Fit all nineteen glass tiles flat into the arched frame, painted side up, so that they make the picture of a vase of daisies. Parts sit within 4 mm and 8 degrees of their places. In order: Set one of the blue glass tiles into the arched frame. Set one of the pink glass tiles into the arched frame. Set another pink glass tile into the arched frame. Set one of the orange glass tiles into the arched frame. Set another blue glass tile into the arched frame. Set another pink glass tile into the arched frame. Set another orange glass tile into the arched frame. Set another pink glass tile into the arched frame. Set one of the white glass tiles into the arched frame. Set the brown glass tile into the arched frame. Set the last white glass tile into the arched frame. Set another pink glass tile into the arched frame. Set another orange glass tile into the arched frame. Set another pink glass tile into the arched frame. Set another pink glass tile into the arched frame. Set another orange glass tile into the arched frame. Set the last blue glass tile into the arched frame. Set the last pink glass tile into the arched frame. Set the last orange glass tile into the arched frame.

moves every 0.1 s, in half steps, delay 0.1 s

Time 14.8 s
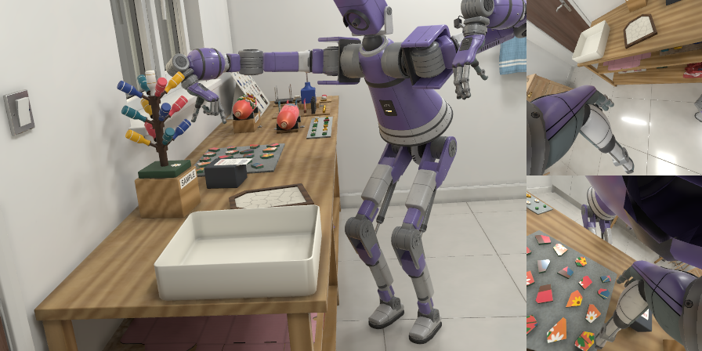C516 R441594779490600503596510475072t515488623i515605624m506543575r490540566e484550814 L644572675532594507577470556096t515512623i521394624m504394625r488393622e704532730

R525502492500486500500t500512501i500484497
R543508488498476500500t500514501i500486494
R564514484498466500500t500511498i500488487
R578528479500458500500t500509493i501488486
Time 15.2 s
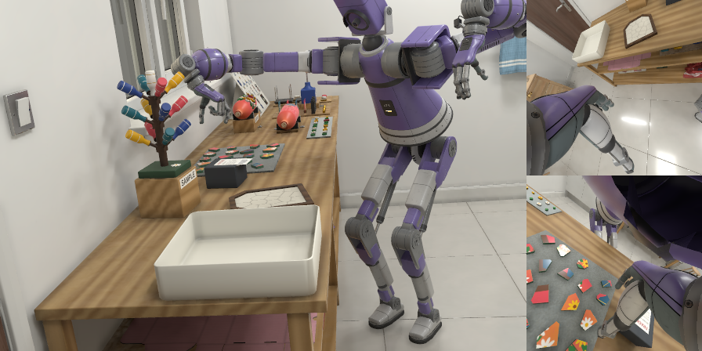C516 R448596777490599501599510488048t515501625i515586620m506543575r490540566e484551818 L644572675532594507577470556096t515512623i521394624m504394625r488393622e704532730

R591546474500450498500t500511486i501490490
R589562476500450498500t501510484i501497495e503516516
R585574476500452498500t500511489i500498499e501516506 L498500500
R576584479500458498500t499500500i500497499e498522496
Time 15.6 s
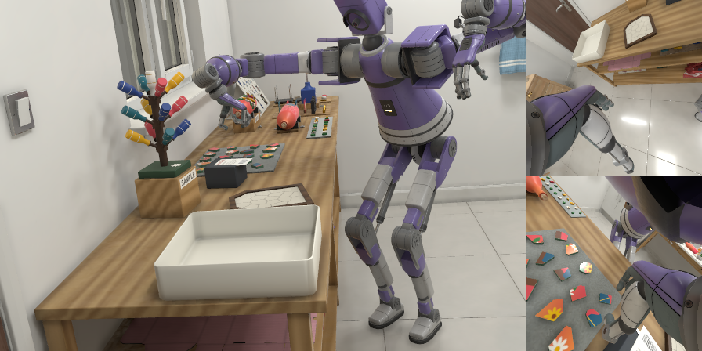C516 R466606771490599498597511524030t516515609i516575608m506543575r490540566e485554824 L644572675532594507577470556096t515512623i521394624m504394625r488393622e704532730

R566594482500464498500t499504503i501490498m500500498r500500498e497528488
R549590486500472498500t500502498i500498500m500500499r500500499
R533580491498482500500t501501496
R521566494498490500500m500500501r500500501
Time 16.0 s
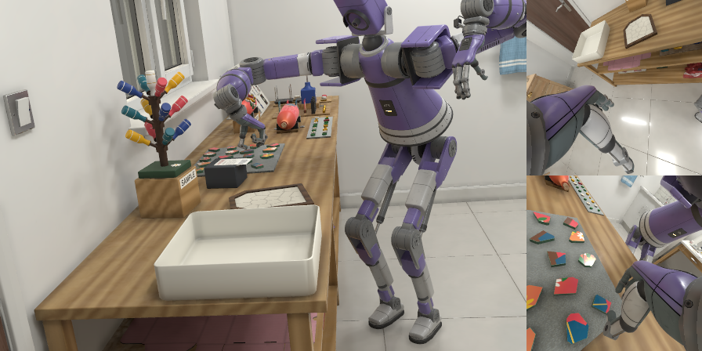C516 R479625768491600496588510547022t516519609i517570607m506543573r490540565e484560822 L644572675532594507577470556096t515512623i521394624m504394625r488393622e704532730

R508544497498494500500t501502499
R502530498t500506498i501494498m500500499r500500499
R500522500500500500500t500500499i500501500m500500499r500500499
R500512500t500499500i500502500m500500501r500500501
